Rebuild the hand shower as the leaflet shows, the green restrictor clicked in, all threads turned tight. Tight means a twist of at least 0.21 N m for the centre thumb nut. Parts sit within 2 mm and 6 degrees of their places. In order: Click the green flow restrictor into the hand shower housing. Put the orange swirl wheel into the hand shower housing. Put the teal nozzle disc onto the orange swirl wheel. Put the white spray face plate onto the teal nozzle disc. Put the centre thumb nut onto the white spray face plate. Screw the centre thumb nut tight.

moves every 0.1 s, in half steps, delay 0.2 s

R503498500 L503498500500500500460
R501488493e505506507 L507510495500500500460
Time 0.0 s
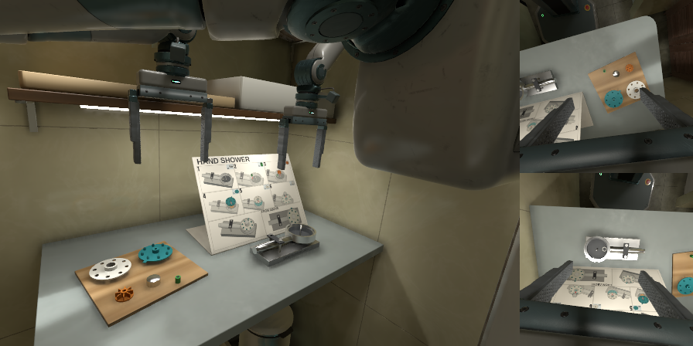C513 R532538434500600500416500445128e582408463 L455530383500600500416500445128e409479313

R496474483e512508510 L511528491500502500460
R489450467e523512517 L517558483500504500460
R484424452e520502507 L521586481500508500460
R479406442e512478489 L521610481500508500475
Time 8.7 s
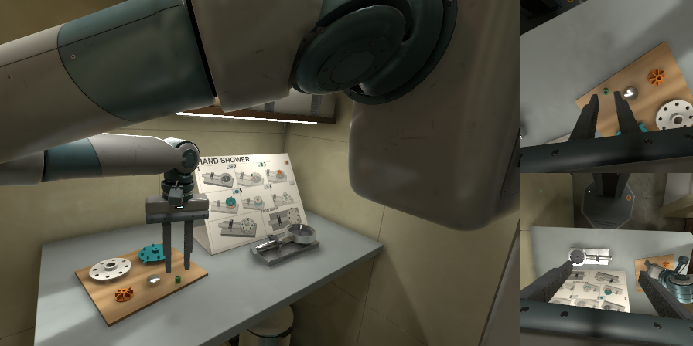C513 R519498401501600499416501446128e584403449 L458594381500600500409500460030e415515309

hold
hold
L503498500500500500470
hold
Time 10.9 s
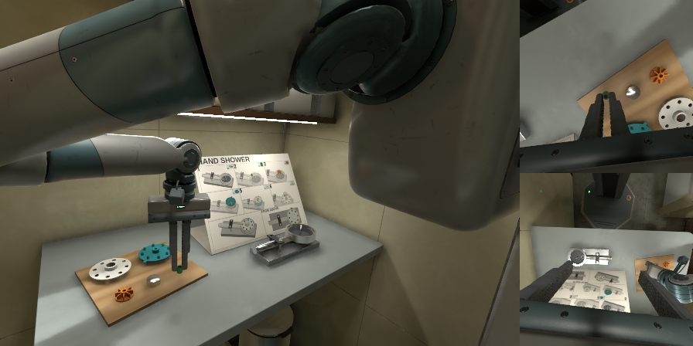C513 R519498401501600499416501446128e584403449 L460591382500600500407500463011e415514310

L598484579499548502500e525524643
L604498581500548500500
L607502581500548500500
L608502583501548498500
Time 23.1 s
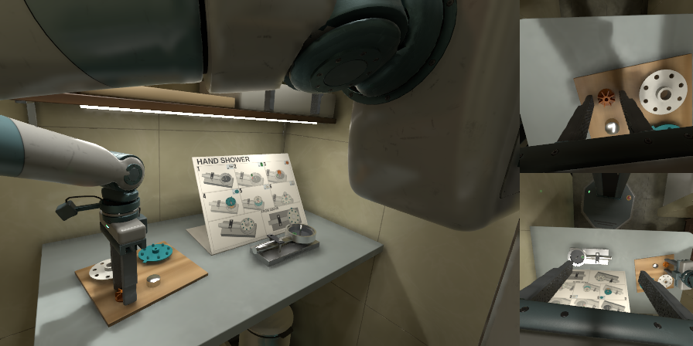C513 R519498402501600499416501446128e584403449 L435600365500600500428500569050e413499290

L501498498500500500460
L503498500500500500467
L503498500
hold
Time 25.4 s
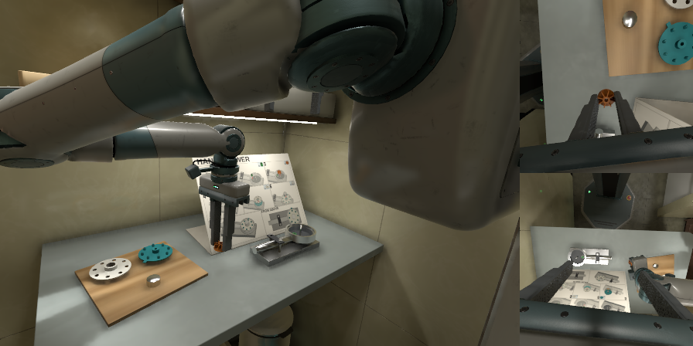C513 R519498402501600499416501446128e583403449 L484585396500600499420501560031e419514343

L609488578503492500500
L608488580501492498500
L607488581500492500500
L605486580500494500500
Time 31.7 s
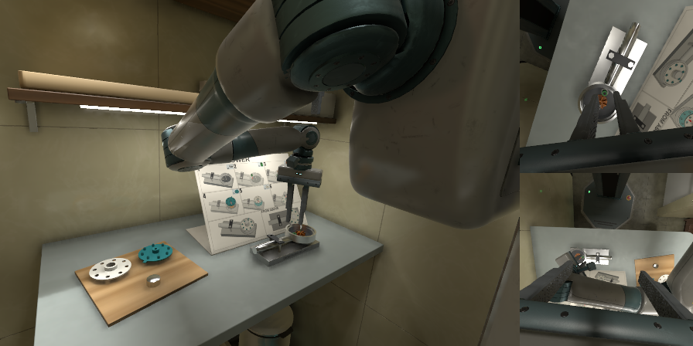C513 R519498402501600499416501446128e583403449 L531582433500600500404500528028e459523394

L431502449499450502500e436504440
L431502449499452502500e435486444
L431504449499452502500e435480441
L430504450499452502500e437486435
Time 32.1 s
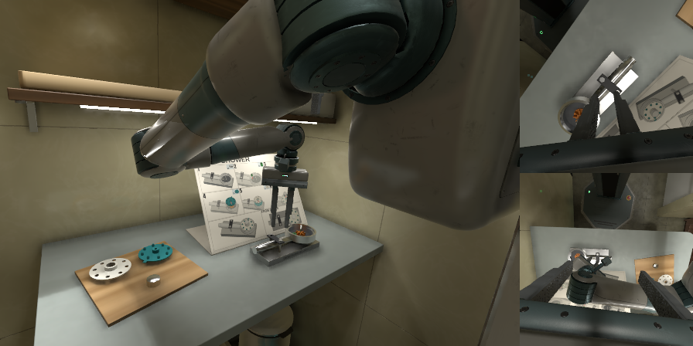C513 R519498402501600499416501446128e583403449 L519582424500600500400500498028e448525383

L430504453500452500500
L428504454500452500500
L427504456500452500500
L426504457499452502500
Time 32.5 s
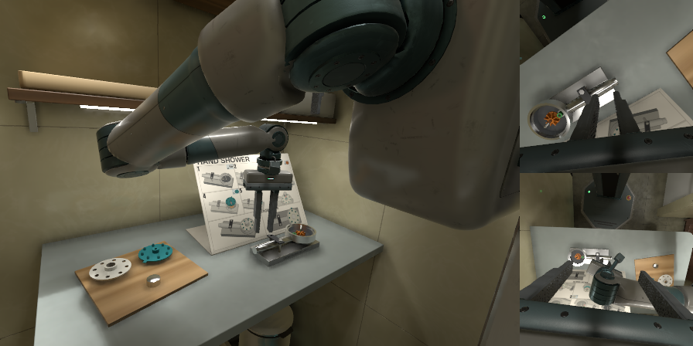C513 R519498402501600499416501446128e583403449 L506583416500600500405500470028e437523372

L425504462499452502500
L423506463499452502500
L422506468500450500500
L421506469500450500500
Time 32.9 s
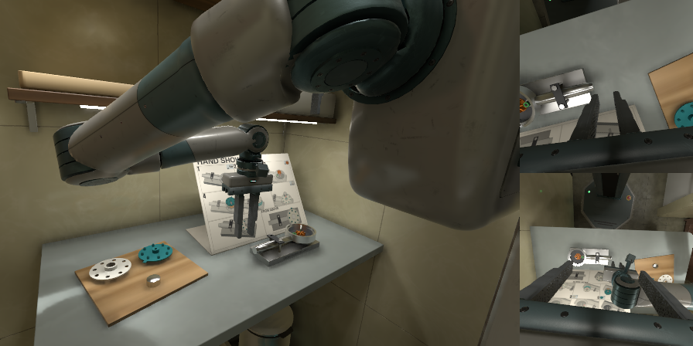C513 R519498402501600499416501446128e583403449 L493584409500600500417500444028e429524358

L420506473500452500500
L420506476500452500500
L419506481499452502500e475482437
L418508485499452502500
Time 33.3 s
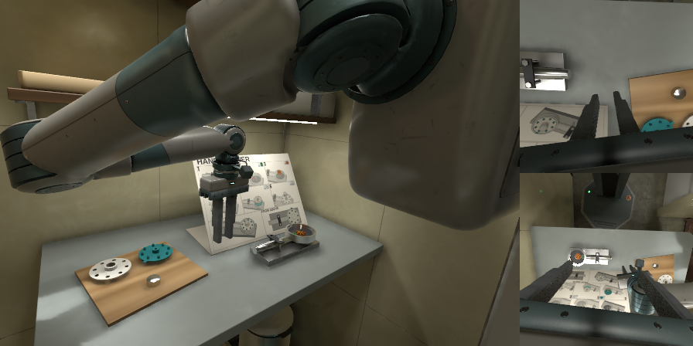C513 R519498402501600499416501446128e583403449 L479585404500600500438500422028e423523343

L418506491500452500500
L417508495502452501500
L418508498502450501500
L416508502500450503500
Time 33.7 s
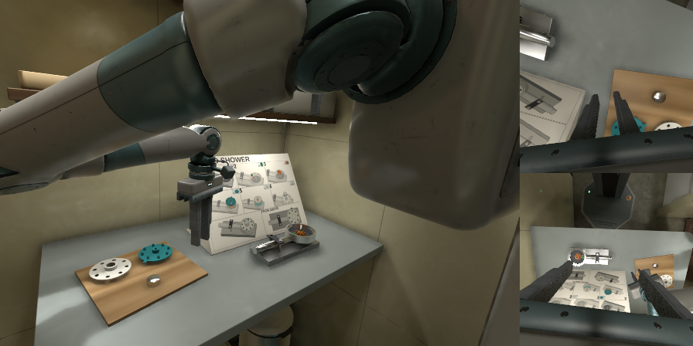C513 R519498402501600499416501446128e583403449 L465587401501600499463500407028e419520332

L418508506499452502500
L419508512500452500500
L419508512502452501500
L426506513502452501500
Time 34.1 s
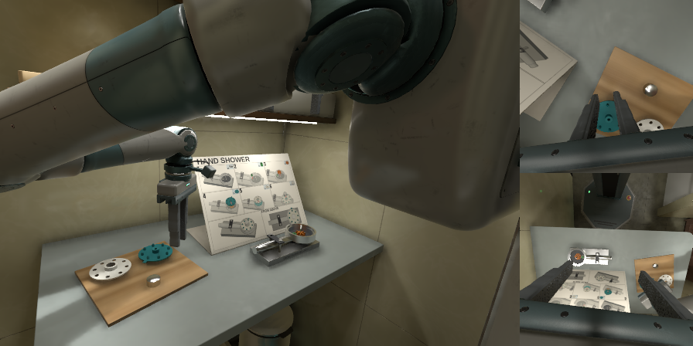C513 R519498401501600499416501446128e583403449 L450589402500600499491499400028e417519325

L438506510500452503500
L459504507502460501500
L479500503
L494498500502490501500
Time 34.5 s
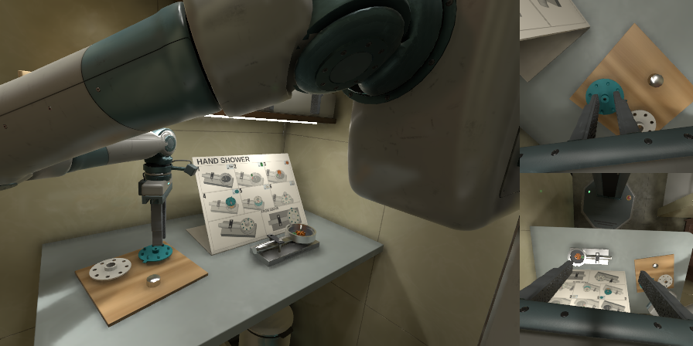C513 R519498402501600499416501446128e584403449 L437590404500600499521499402028e416518322

hold
hold
hold
hold
hold
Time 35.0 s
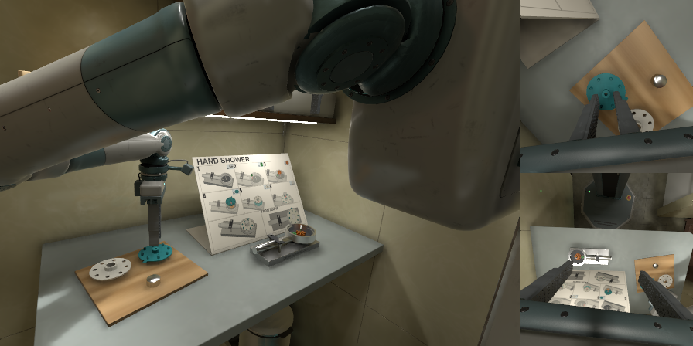C513 R519498402501600499416501446128e584403449 L435590404500600500528500404028e417519321

L504498501
hold
hold
L503496500
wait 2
L501508498e500498506
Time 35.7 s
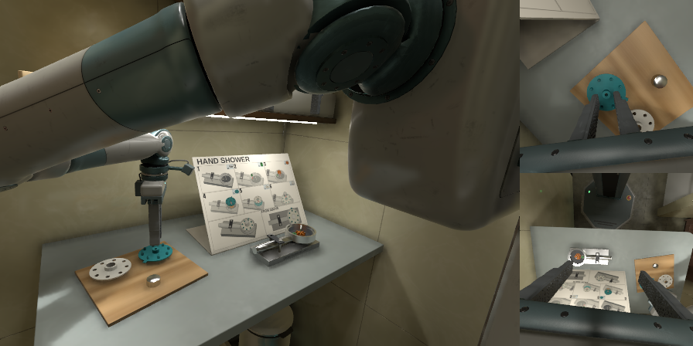C513 R519498402501600499416501446128e584403449 L435590405500600500528500404028e417519322

L501518498
L501528498
L503530500
L503528500
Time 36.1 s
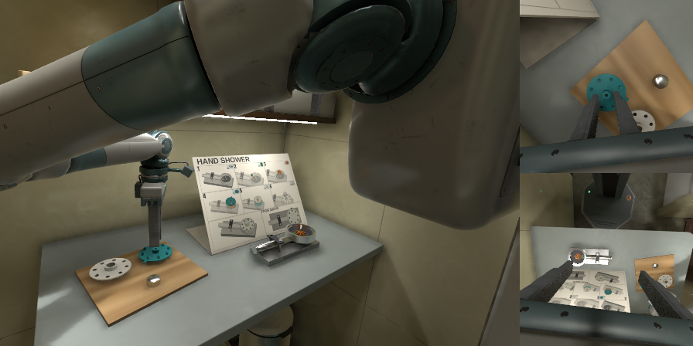C513 R519498402501600499416501446128e583403449 L435592405500600500528500404028e417518322

L503524500
L503516500
hold
hold
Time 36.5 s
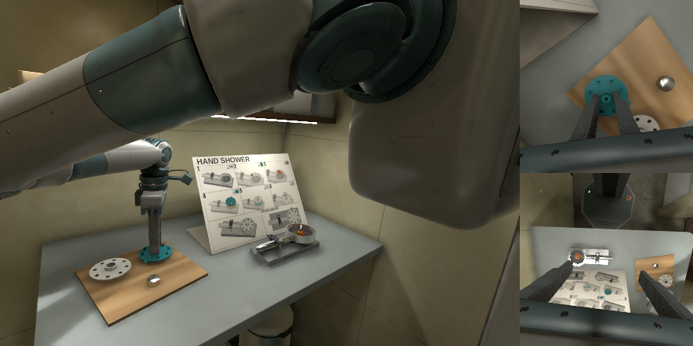C513 R519498402501600499416501446128e583403449 L435597405500600500528500404028e417521322

L503498500500500500472
hold
hold
hold
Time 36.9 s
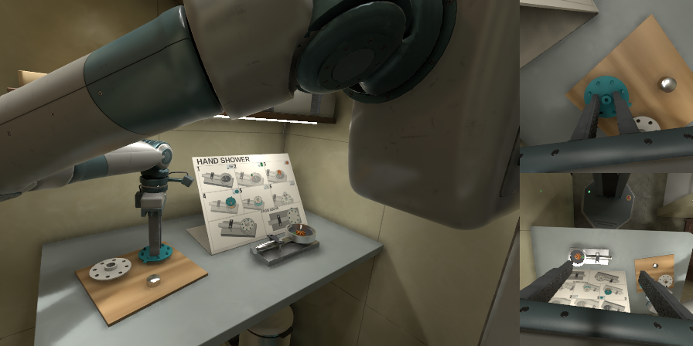C513 R519498402501600499416501446128e583403449 L435598405500600500528500404016e418521322

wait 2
L504486498
L507474498500504500500
L527464497500516500500
L549464495499532502500
L570468492499542502500
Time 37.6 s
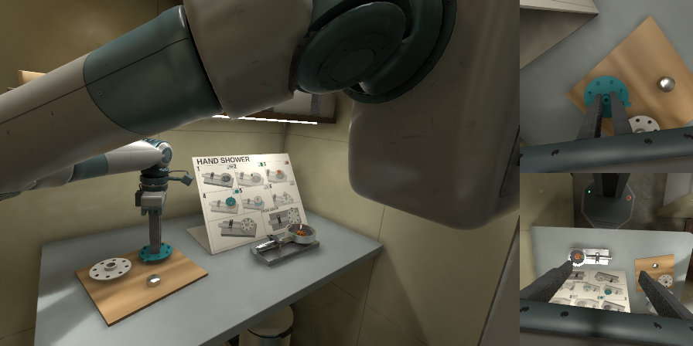C513 R519498402501600499416501446128e583403449 L435597405500600500528500404016e417521322

L580472492500546500500
L583476492498548499500
L585480494498548499500
L586480495498548499500e504502538
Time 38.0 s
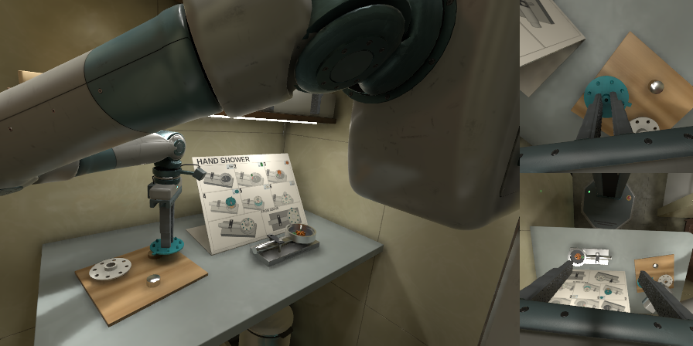C513 R519498402501600499416501446128e583403449 L445591404499600500506500400016e417520324

L586482498500546500500e508502543
L588480502500548500500
L587482506498548499500
L587484509498548499500
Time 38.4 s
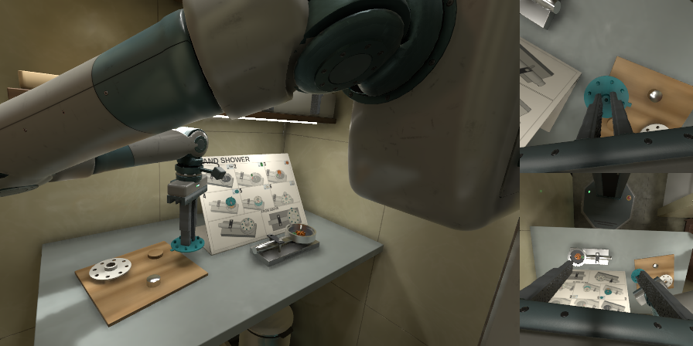C513 R519498402501600499416501446128e583403449 L460588403500600500477500403016e418520329

L586484513498546499500
L586484516500546500500
L585486520500546500500
L584488522500548500500
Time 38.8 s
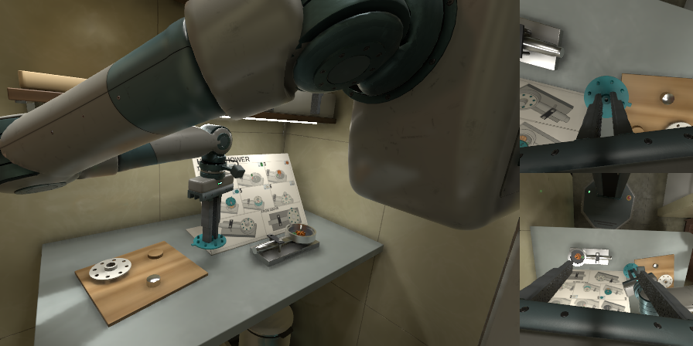C513 R519498402501600499416501446128e583403449 L474586404500600500450500413016e421522339

L583488526500548500500
L583490529500548500500
L582490531500546500500e539498581
L579492534500546500500e542496581
